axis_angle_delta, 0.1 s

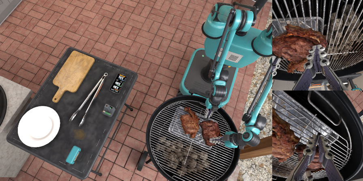R 607 -5 717, 24 12 -97, -44 90 0, 7. L 764 68 738, 9 -46 -88, 98 19 0, 0. Camera 1162 -276 2059, -36 -16 -92, -41 91 0

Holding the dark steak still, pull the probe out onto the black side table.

right position: -1.2 -0.7 0.3; rotation: -0.41 0.91 0.00 1.1; gripper: 0.0
left position: 0.1 -0.1 -0.6; rotation: 0.64 -0.01 0.77 0.2
